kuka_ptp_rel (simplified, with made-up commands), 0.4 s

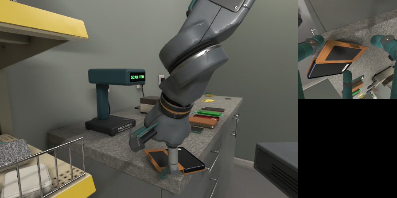R joints -99 35 113 -65 47 115, 111 486 53, 50 15 -85, 82 24 52, 85, tips 0 -50 147, 44 25 147, -44 25 147. Torso joints 522. Camera -279 528 248, 99 -6 -16, -6 -100 0

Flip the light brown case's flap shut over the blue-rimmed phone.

PTP_REL {A1 1.31, A2 0.59, A3 0.32, A4 -1.26, A5 -1.25, A6 0.96}
GRIP(84.3)
